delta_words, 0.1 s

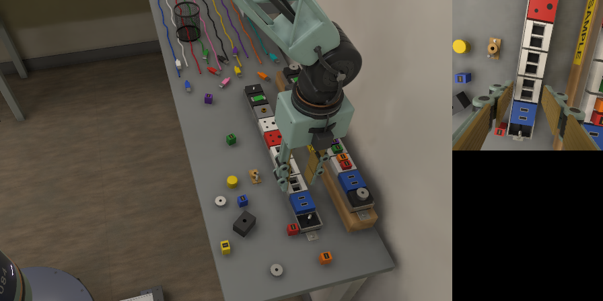R 168 753 522, 1 100 0, 96 -1 28, 53. Base. Camera 817, 1 78 62, 100 -1 0

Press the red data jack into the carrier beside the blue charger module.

R left 3 up 4 near 15 ccw 11 close 27 B500500500
